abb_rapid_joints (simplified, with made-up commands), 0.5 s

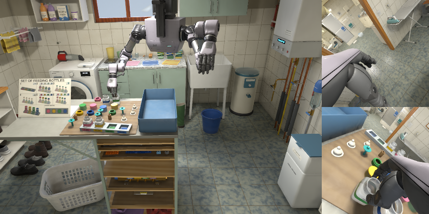R joints -33 39 131 29 -54 5, 326 -335 95, 0 0 -100, 94 34 0, 38, tips 15 20 124, 23 73 125, 5 72 125, -12 41 57, -28 39 52. L joints 57 26 95 27 -114 3, 593 425 471, 0 0 -100, -100 0 0, 96, tips 15 12 123, 26 -105 124, 5 -106 125, -16 -106 122, -40 -102 103. Torso joints 788. Base. Camera 1754 624 851, -82 -32 -47, -35 94 -3
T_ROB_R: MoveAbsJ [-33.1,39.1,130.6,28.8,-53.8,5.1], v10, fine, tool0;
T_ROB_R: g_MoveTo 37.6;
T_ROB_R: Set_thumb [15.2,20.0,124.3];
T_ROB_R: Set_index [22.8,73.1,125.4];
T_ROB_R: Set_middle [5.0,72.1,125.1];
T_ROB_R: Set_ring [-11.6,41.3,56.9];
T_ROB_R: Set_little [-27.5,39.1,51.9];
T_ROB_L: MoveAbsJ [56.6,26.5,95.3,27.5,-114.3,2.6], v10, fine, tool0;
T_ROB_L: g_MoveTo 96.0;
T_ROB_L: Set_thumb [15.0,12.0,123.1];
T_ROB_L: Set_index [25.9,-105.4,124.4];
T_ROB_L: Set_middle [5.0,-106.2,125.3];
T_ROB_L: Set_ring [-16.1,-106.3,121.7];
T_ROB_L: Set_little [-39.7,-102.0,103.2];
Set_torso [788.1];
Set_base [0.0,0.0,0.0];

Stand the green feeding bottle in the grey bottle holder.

T_ROB_R: MoveAbsJ [-32.9,38.8,130.6,28.8,-54.0,4.9], v30, fine, tool0;
T_ROB_R: g_MoveTo 22.2;
T_ROB_R: Set_thumb [16.6,31.7,122.2];
T_ROB_R: Set_index [21.9,66.1,124.1];
T_ROB_R: Set_middle [5.0,67.1,123.7];
T_ROB_R: Set_ring [-11.6,41.9,56.1];
T_ROB_R: Set_little [-27.5,39.9,51.0];
T_ROB_L: MoveAbsJ [56.7,26.5,95.1,27.4,-114.3,2.5], v300, fine, tool0;
Set_base [-43.3,-45.8,9.1];
